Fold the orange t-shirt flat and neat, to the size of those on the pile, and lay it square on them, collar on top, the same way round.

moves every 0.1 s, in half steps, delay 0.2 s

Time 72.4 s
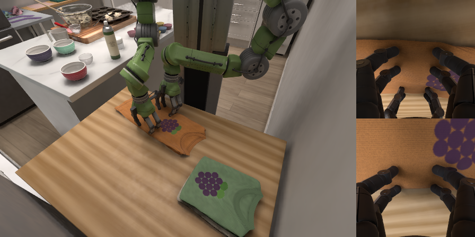C547 R470640373502600502576500435053t518466646i518534646m482534647r482466646e471575449 L490639397485597483576500435052t518534646i518466646m482466646r482534646e575585402

Rr500501501
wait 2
Rt500505500i500495500m500495500r500505500 Lt501495500i500505500m500505500r500495500
hold
Rm500495500r500506500 Li500505500
Rt500505500i500495500m500495500r500505500 Lt500495500i500505500m500505500r500495500
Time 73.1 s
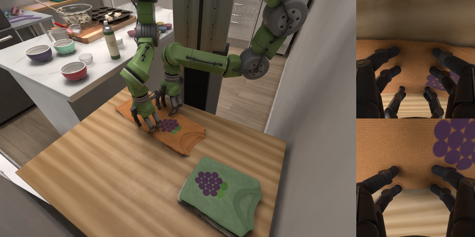C547 R470640373502600502576500435047t518469646i518531647m482531647r482469647e471575449 L490639397485597483576500435047t518531646i518468647m482469646r482531646e576585402

Rt500505500i500495500m500495500r500505500 Lt500495500i500505500m500505500r500495500
Rt500505500i500495500m500495500r500506500 Li500505500r500495500
Rt500505500i500495500m500495500r500506500 Lt500495500i500505500m500504500r500495500
Rt500505500i500495500m500495500r500505500 Lt500495500i500505500m500504500r500495500
Rt500505500i500495500m500495500r500506500 Lt500495500i500505500m500504500r500495500
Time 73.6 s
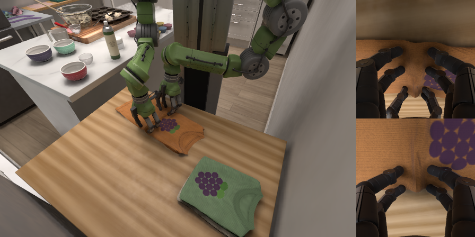C547 R470640373502600502576500435034t518476646i518525647m482525647r482476647e471575449 L490639397485597483576500435036t519525646i518473647m482475646r482524646e576585402

Rt500505500i500495500m500495500r500506500 Lt500495500i500505500m500504500r500495500
Rt500505500i500495500m500495500r500505500 Lt500495500i500505500m500504500r500495500
Rt500505500i500495500m500495500r500506500 Lt500495500i500505500m500504500r500495500
Rt500505500i500495500m500495500r500506500 Lt500495500i500505500m500504500r500495500
Rt500505500i500495500m500495500r500506500 Lt500495500i500505500m500504500r500495500
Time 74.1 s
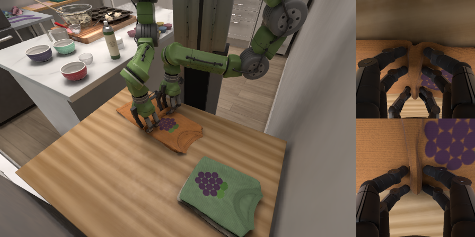C547 R470640373502600502576500435020t518483647i518519647m482518647r482483647e471575449 L490639397485597483576500435023t519518647i518479647m482481646r482517646e576585402

Rt500505500i500495500m500495500r500506500 Lt500495500i500505500m500504500r500495500
Rt500505500i500495500m500495500r500506500 Lt500495500i500505500m500504500r500495500
Rt500505500i500495500m500494500r500506500 Lt500495500i500505500m500504500r500495500
Rt500506500i500494500m500494500r500506500 Lt500494500i500505500m500504500r500495500
Rt500506499i500494499m500493499r500507499 Lt500494500i500505500m500505500r500495500
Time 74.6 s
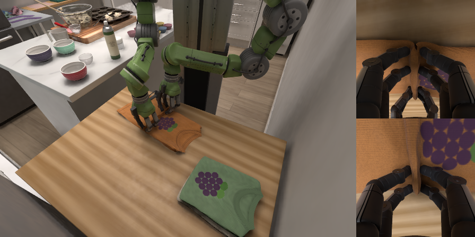C547 R470640373502600502576500435009t518489647i518514647m482513647r482489647e471575449 L490639397485597483576500435012t519512647i518484647m482485646r482511647e576585402

Rt500507499i500493499m500492499r500508499 Lt500494500i500505500m500505500r500494500
R500504502t500503498i500496498m500495498r500505498 L500504500t500493499i500506500m500506500r500494500
Rt500514494i500480491m500480491r500520490 Lt500498498i500502499m500507499r500493499
Rt500524486i500465480m500465479r500535478 Lm500508499r500493499
R500504500t500531480i500457470m500456469r500543468 Lt500496498i500504498m500505498r500496498
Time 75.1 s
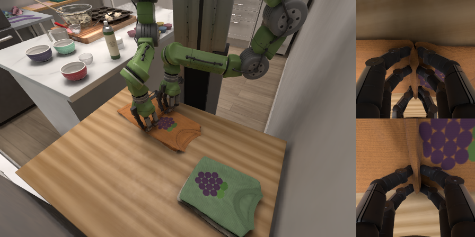C547 R470640373502600502576500435005t518491647i518513648m482512648r482491648e471575449 L490639397485597483576500435006t518508648i518486648m482488648r482507648e575585402

Ri500457471m500457470 Lt500485494i500519492m500520490r500481489
Rt500530481 Lt500476487i500533482m500534479r500467478
Rr500542469 Lt500470481i500542473m500543470r500458468
hold
hold
Lr500459469
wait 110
R502498500e500490498 L502498500e504488500
R502492498 L504494498
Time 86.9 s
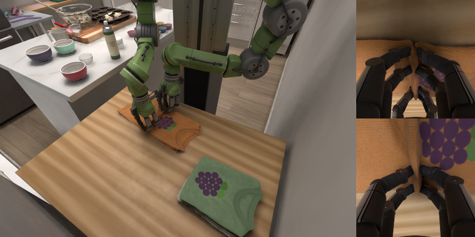C547 R470640373502600502576500435003t518493647i518512647m482511648r482492648e471575449 L490639397485597483576500435003t518505646i518487646m482489648r482506647e575586402

R504488496 L506490496
R508484494 L508484494
R512474491 L512476491
R517468487 L515470487
R523462481 L523462483
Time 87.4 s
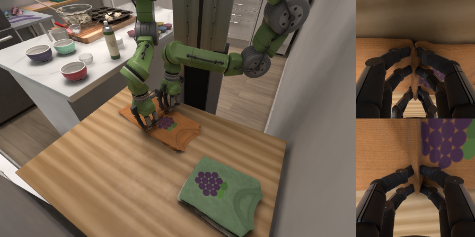C547 R471637372502600502576500435003t518493647i518512647m482511647r482492648e470573448 L491636396485597483576500435003t518505646i518487646m482489648r482506647e577583402

R529458477 L529456477
R537452470 L537452470498500498500
R542450466498500496500 L540450466
R540446466496500494500 L539448468496500494500
R537444470496500492500 L537446470494498492500
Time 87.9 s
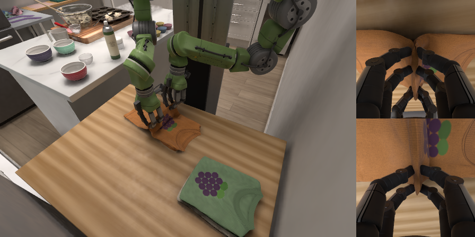C547 R478626366502600501576500435003t518493647i518512647m482511647r482492648e469570440 L499625390485597483575500434003t518505646i518487646m482489648r482506647e584579404

R535444472494500492500 L535446472492498492500
R533446472494500492500 L533446472492500490500
R533448472494500492500 L533448472494500490500
R531450475494500492500 L531450475494500492500
R531452476494500492500 L529452477494500492500
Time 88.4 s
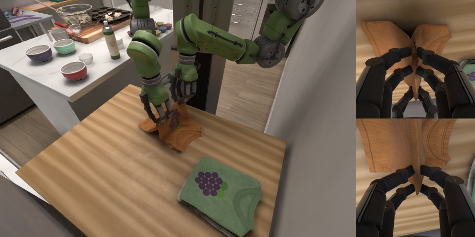C547 R488611357508600496576491435003t518493647i518512647m482511648r482492648e470565433 L509610381491597478575492435003t518506647i518487646m482489648r482506647e586573406

R527456477496500492500 L527456477494500492500
R523462481496500494500 L523462481494500492500
R519468485496500494500e505498482 L517470485
R512482491e503504488 L510484492e498494502
Re502502496 L504494498498498498500e498502498
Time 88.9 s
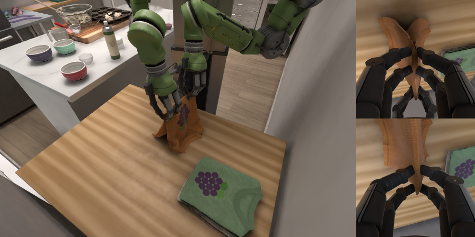C547 R496599351514599491575484436003t518493647i518512647m482511648r482492647e471562427 L516598375497596473574484435003t518506647i518487646m482489648r482506647e587566408

hold
R498500502
hold
hold
hold
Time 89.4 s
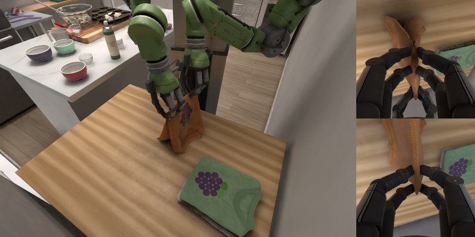C547 R497598350515598491575482436003t518493647i518512647m482511648r482492647e471562427 L517597374498596472575483436003t518506647i518487646m482489648r482506647e587566408

L498500502
hold
L500500502
hold
L500500502
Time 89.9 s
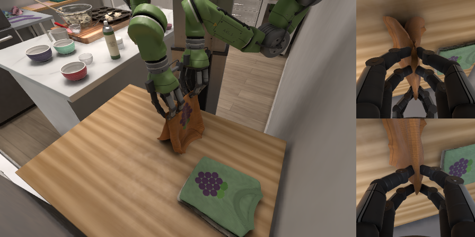C547 R497598350515598491575482436003t518493647i518512647m482511648r482492647e471562427 L517597374498596472575483436003t518506647i518487646m482489648r482506647e587566408

R500496502e500500500 L500498502e502498500
R500486502e500490500 L500488502e500488500
R500470500e500474498 L500470502e500474500
R500456500e500462498 L500456502e498462500
R500452502e500456498 L498452500e498458500
R500454502e500456500 L498454500e500456500
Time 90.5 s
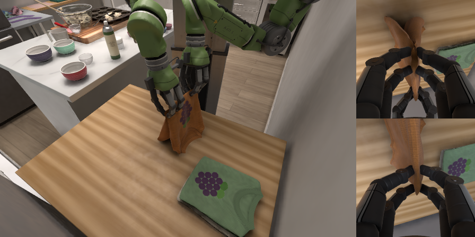C547 R497593350515598491575482436003t518493647i518512647m482511648r482492647e471557426 L517593374498596472575483436003t518506647i518487646m482489648r482506647e587561408

R500456502e500456500 L500456502e502456500
R500458500e500458500 L500458502e502458500
R500466500e500462502 L500464502e502462500
R500480502e500474502 L500480500e504474502
Le502490500
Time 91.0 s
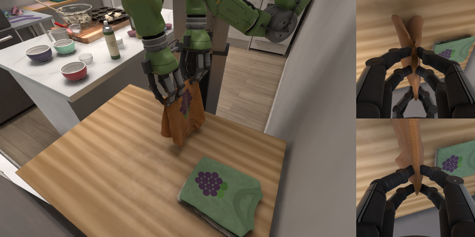C547 R497581350515598491575482436003t518493647i518512647m482511648r482492647e471545426 L517581374498596472575483436003t518506647i518487646m482489648r482506647e587549408

hold
hold
L500498502
hold
hold
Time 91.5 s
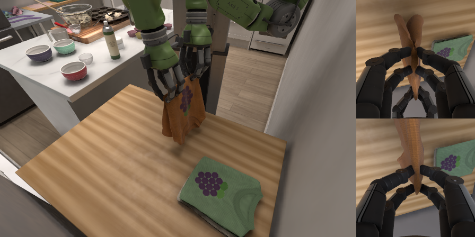C547 R497580350515598491575482436003t518493647i518512647m482511648r482492647e471544427 L517579374498596472575483436003t518506647i518487646m482489648r482506647e587548408

hold
hold
hold
hold
hold
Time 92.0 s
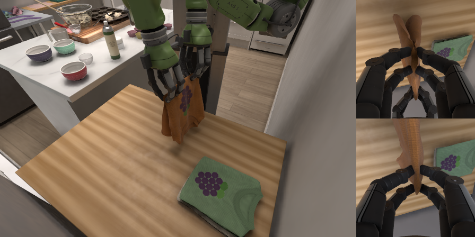C547 R497580350515598491575482436003t518493647i518512647m482511648r482492647e471544427 L517579374498596472575483436003t518506647i518487646m482489648r482506647e587548408

hold
hold
hold
hold
hold
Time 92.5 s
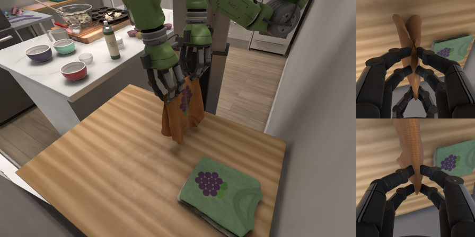C547 R497580350515598491575482436003t518493647i518512647m482511648r482492647e471544427 L517579374498596472575483436003t518506647i518487646m482489648r482506647e587548408

hold
hold
hold
hold
hold
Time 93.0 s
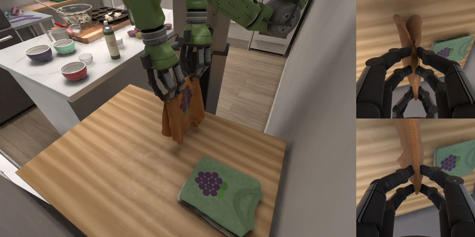C547 R497580350515598491575482436003t518493647i518512647m482511648r482492647e471544427 L517579374498596472575483436003t518506647i518487646m482489648r482506647e587548408

R500498498 L502500500
R504498496 L504498496
R508498492498500498500 L506498492498500498500
R511498485 L509498488
R513496481498500498500 L513496481498498496500
R517494475496498496500 L517494477496498496500
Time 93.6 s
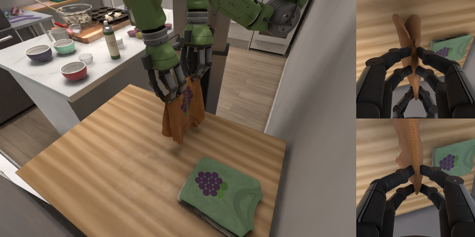C547 R498580348516598490575481436003t518493647i518512647m482511648r482492647e471544425 L518579372499596471575482436003t518506647i518487646m482489648r482506647e587548409

R523494471496498494500 L521496473496498496500
R526494467496498494500 L525496469496498494500
R528494463496498494500 L526494465494498494500
R530492459494498494500 L528492461494498494500
R532492456494498492500 L530494457494496492500
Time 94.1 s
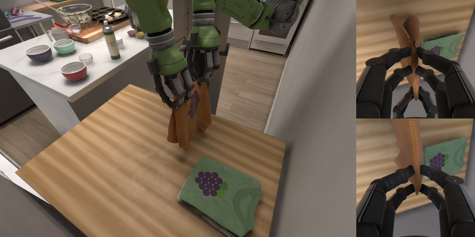C547 R504578339520597487575476438003t518493647i518512647m482511648r482493647e474544417 L524578364503595468575476438003t518506647i518487646m482489647r482506647e587547413

R536494452494496492500 L532494454494496492500
R538494448492496492500 L536494450494496492500
R539494446492496490500 L538494448494496490500
R541494444492498490500 L538496448492496490500
R543494444492498490500 L537496446492496490500
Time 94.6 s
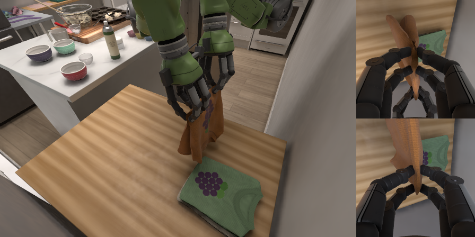C547 R514577325527595483575468442003t519494646i518512648m482511648r482493647e477544405 L533576350511593464575468442002t518506647i518487646m482489647r482506647e583547417

R545496442492496490500 L539498444492496490500
R543498440492496490500 L541498444492496490500
R543500440492496490500 L541500444492496490500
R543500442491496488500r500541470 L539500444492496490500
R543500444491496488500 L539500444492498490500
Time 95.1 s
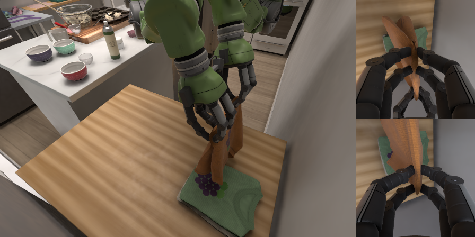C547 R527577308535591478574459447003t519494646i518513648m482511648r482493647e482542392 L545576334520589458574459447002t518506647i518488646m482489647r482506647e576550417

R543502444492498490500 L539502446494498490500
R541502444492498490500 L538502448494496490500
R541502446492496490500 L536502448492496490500
R538504448494496490500 L534504450492496490500m500541471
R536504452494498490500 L532504454494496492500
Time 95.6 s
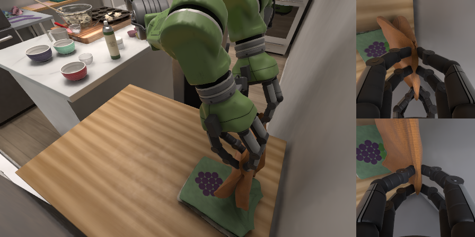C547 R538577292543586474572450452003t519494646i518513648m482512648r482493647e487538380 L555577318528584454572450452002t518506647i518488646m482489647r482506648e569553411

R532500456494498492500 L530502459494498492500
R530498459494498492500 L528498461494498492500
R528498463494498492500 L524496465496498492500
R524498467494498492500 L523498469496498494500
R521498471i500456470 L521498473496498494500
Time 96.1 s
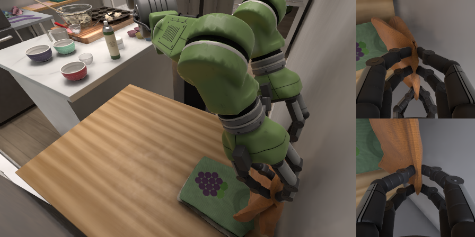C547 R547578280549582472569443456003t519494646i518513648m482512648r482493647e491533371 L563578307535580451569443456002t518506647i518488646m482489647r482506648e566555406

R517498477496498496500 L517496477496498496500
R515496483496498496500 L513496481496498496500
R511496487498500496500 L509498488
R506496492498500496500 L506498494
R504498496 L502496498498500498500
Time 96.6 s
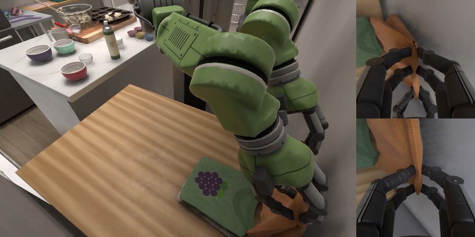C547 R553578272553579471568439459003t519494646i518513648m482512648r482493647e494527364 L569577299539577450568439459002t518506647i518488646m482490647r482506648e564556400

Le497516488
L498498502
Le498510490
hold
hold
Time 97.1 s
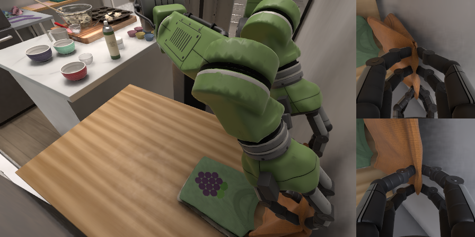C547 R554578271554579470567438459003t519494646i518513648m482512648r482493647e494526363 L569577298539577449567439459002t518506647i518488646m482490647r482506648e564558400

hold
hold
R496496504 L498496504
hold
R496496504 L496496504
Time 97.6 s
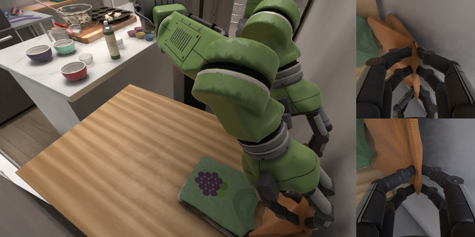C547 R554578271554579470567438459003t519494646i518513648m482512648r482493647e494526363 L569577298539577449567439459002t518506647i518488646m482490647r482506648e564558400

hold
hold
R498498504
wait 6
R498504504 L500504502
R498512504 L500512502
R498520504 L498520504
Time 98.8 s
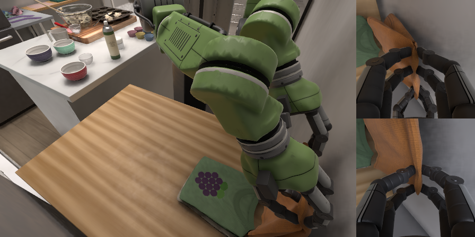C547 R553578271554579470567438459003t519494646i518513648m482512648r482493647e494527363 L569577299539577449567439459002t518506647i518488646m482490647r482506648e564558400

R498522502 L498524504
R498526504 L498526504
R496524504 L496524504
R492522506 L492522506
R486520509 L486522509
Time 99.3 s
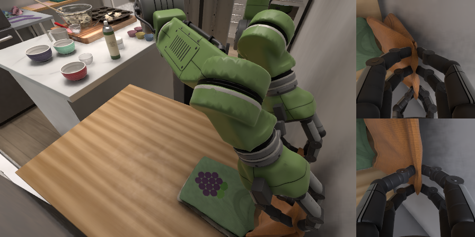C547 R553583271554579470567438459003t519494646i518513648m482512648r482493647e494528363 L569583299539577449567439459002t518506647i518488646m482490647r482506648e564559401

R481520515 L481522513
R475522517 L477520515
R471524519 L473524519
R471526519 L469528522
R467532522 L467532522
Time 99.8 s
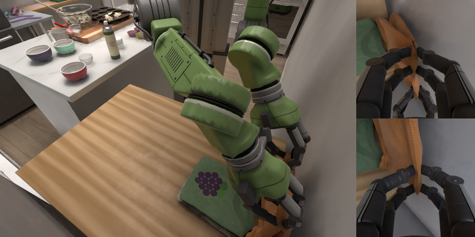C547 R549591274554579470567438459003t519494646i518513648m482512648r482493647e491535367 L565590301539577449567438459002t518506647i518488646m482490647r482506648e565561404

R465536524 L465536524
R463538524 L463536524
R463536524 L463536524
R465534524 L465534522
R467532522 L467532522
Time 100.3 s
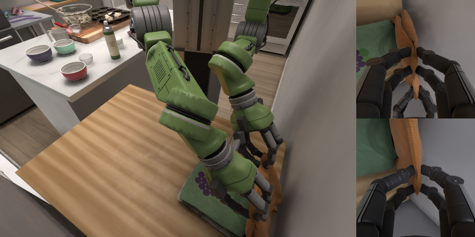C547 R541599279554579470567438459003t519494646i518513648m482512648r482493647e486541372 L557599306539577449567438459002t518506647i518488646m482490647r482506648e567563406

R473528517 L473528517
R479520513 L479522513
R486512509 L488510509
L496502506502500500500
hold
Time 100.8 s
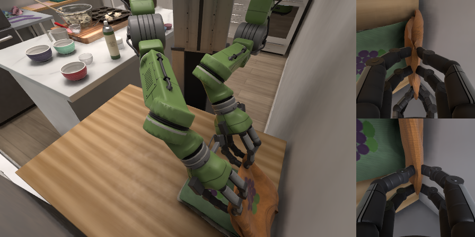C547 R533608284554579470567438459003t519494646i518513648m482512648r482493647e482548378 L548607311539576449567438459002t518506647i518488646m482490647r482506648e567564407

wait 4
R500498502
hold
hold
hold
R494504506 L494504506
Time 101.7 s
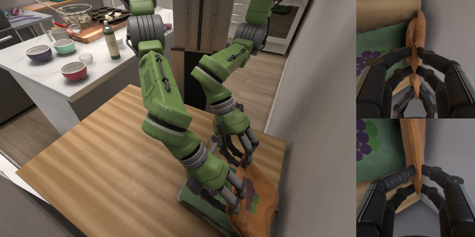C547 R533608284554579470567438459003t519494646i518513648m482512648r482493647e482548377 L548607311539577450567439459002t518506647i518488646m482490647r482506648e567564406

R486510511 L486510509
R479516513 L479516513
R475520517 L475520517
R471522519 L471524519
R467524522 L469526522
R467524520 L467524522
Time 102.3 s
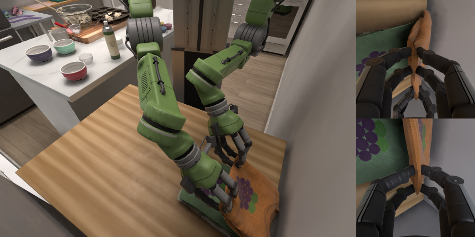C547 R528612287554579470567438459003t519494646i518513648m482512648r482493647e479551381 L544612314539577450567439459002t518506647i518488646m482490647r482506648e567565406

R469526520 L467524520
R469526522 L467526520
R469524522 L469524522
R467524522 L469522522
R469522520 L471522519
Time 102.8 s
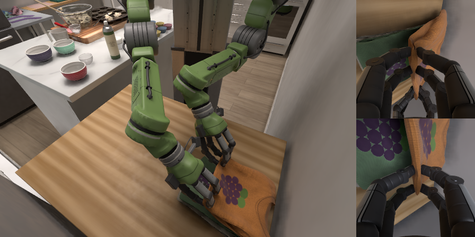C547 R521619291554579470567438459003t519494646i518513648m482512648r482493647e476554385 L536618319540577450567438459002t518506647i518488646m482490647r482506648e566566404

R473520519 L471520517
R475516517 L473518517
R477516515 L477514517
R479512513 L481512515
R483510513 L485510513
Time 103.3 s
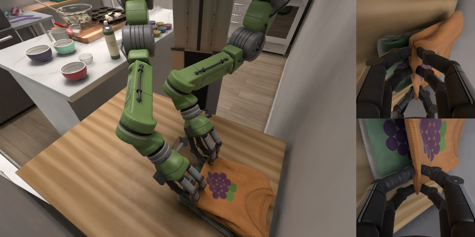C547 R512625296554578470567438459003t519494646i518513648m482512648r482493647e473558391 L528625324540577449567438459002t518506647i518488646m482490647r482506648e563567402

R488506511 L488506509
R494502504 L494504506
R498500502
hold
R500498502 L500498500
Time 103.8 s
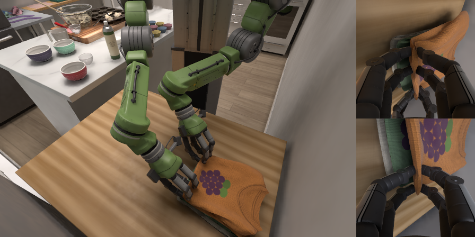C547 R509628298554579470567438459003t519494646i518513648m482512648r482493647e472559392 L525627326539577450567438459002t518506647i518488646m482490647r482506648e562567401

L498498502
R496500504 L496500504
R492502504 L492502504
R490504504 L490504504
R492504506 L490504504
R492502506 L492502506
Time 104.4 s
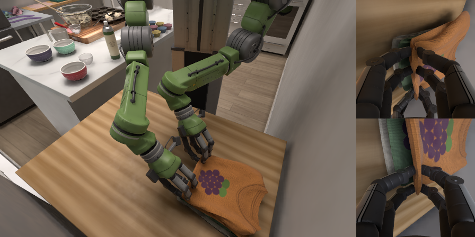C547 R508628299554579470567438459003t519494646i518513648m482512648r482493647e471559392 L523627326539577450567439459002t518506647i518488646m482490647r482506648e561567401

R494500504 L494502506
R496500504
hold
hold
hold
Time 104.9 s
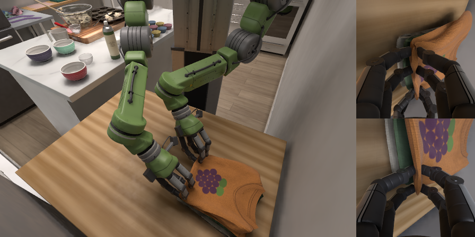C547 R506629300554579470567438459003t519494646i518513648m482512648r482493647e471560393 L522628327539577450567439459002t518506647i518488646m482490647r482506648e561567400

hold
hold
L502500500
hold
L500500502
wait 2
R500498502
R498498502t500521487i500463477m500463477r500533478 L498498502t500477485i500533480m500534478r500466476
R498496504t500502496i500486491m500486491r500509493 L498496504t500497495i500512493m500512492r500490491
R498496504t500482500i500510498m500511498r500484499 L498496504t500518499i500489500m500488499r500516498
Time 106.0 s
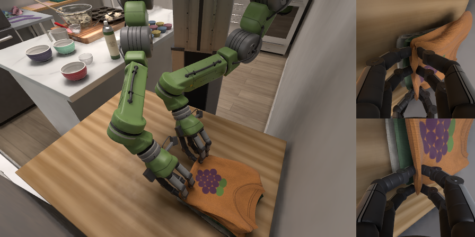C547 R506629300554579470567438459003t519494646i518513648m482512648r482493647e471560393 L522628327539577450567439459003t518506647i518488646m482489647r482506648e561567400

R498496502t499478501i500517499m500517499r500478500 Lt500522500i500482501m500481500r500522499
R496496502t499477501i500521500m500521500r500476501 L498496502t500523501i500478502m500478501r500525501
Rt500489501i500513501m500513501r500486501 L496496502t500511501i500487501m500487501r500515501
R498496504t500498500i500504500m500504500r500495500 L496496502t500502500i500496500m500496500r500505500
L498496502
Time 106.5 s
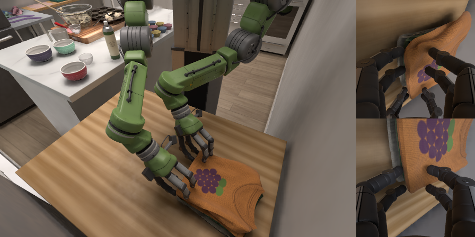C547 R505628300554579470567438459045t518469647i518530646m482530647r482470646e471560394 L521628327539577450567439459045t518531646i518470646m482470646r482530646e561567400

R498496502r500501500 L498496504t500498500r500499500
R498496502i500499500
R498496504 L498496502
R498496504 L498496502
R498496504
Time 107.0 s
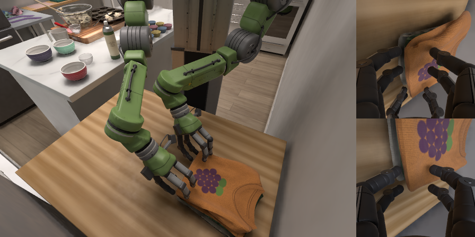C547 R505627300554579470567438459043t518471647i518530646m482529647r482470646e470560394 L521627328539577450567439459043t518529647i518470646m482471646r482530646e560567400

R498496502 L498496504
R496496504 L496496504
R492492506 L492494506
R486488511 L488488511
R483482513502500502500 L483480513500500502500
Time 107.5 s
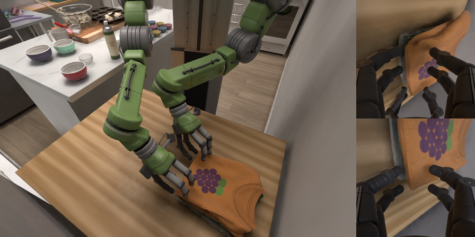C547 R504626301554579470567438459043t518471647i518529646m482529647r482471646e470560395 L520626328539577450567439459043t518529647i518470646m482471646r482530646e560567400

R479476515502500504500 L479474515502500504500
R475464515504500508500 L475464515504500508500
R475454517507500512500 L475454517506500510500
R477444517509500516500 L475444517509500514500
R477436515511500518500 L477438515511500518500
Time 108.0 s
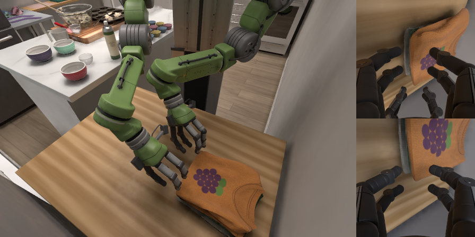C547 R497618305550582472570443457043t518471647i518529646m482529647r482471646e469559399 L513618332535580452570443457043t518529647i518470646m482471646r482530646e559565400

R479430513513498519500 L479432513511500520500
R481430513513498521500e505476482 L481430513511498520500
R485434513513500519500e505480480 L482434511511498518500
R486440509511500516500e505474480 L486442511511500516500e496486496
R492454506507500512500e503484486 L490456508509500512500e496490496
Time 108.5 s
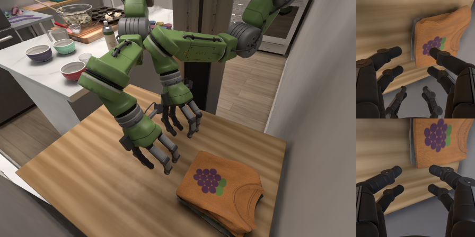C547 R491601309534592481579461452043t518471647i518529646m482529647r482471646e470554397 L507600336520590461579461452043t518529647i518470646m482471646r482530646e559560399

R494470506504500508500 L494472504504500506500
R498484504 L498486502
R500494502
hold
hold
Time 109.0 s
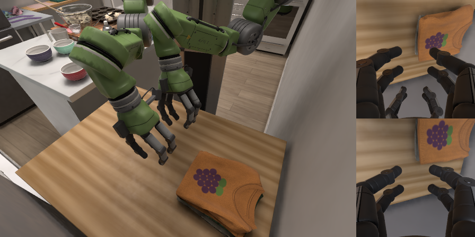C547 R489594310529595485581467451043t518471647i518529646m482529647r482471646e470551395 L505594337515592464581468451043t518529647i518470646m482471646r482530646e558559399

hold
hold
hold
R502500502
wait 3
B496500500
B485500500
B469500500
B455500500
